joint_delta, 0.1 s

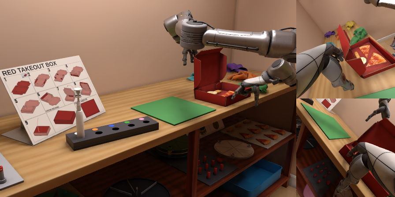R joints 86 17 -107 130 15 -82 108, 410 158 913, 20 7 -98, 75 63 19, 71, tips 9 -9 133, 17 110 134, 7 47 80, -11 43 71. L joints 74 70 -58 84 122 -75 -34, 667 321 1085, -17 -6 -98, -40 91 1, 84, tips 10 -1 134, 25 -101 135, 6 -100 136, -11 -101 132. Torso joints 726. Base. Camera -653 1194 1360, 87 -40 -30, -42 -91 0

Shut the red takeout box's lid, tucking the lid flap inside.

R500493506491510495502501t500500500i500500500m500500500r500500500 L463464499457502494468499t500500500i500500500m500500500r500500500 B500500500
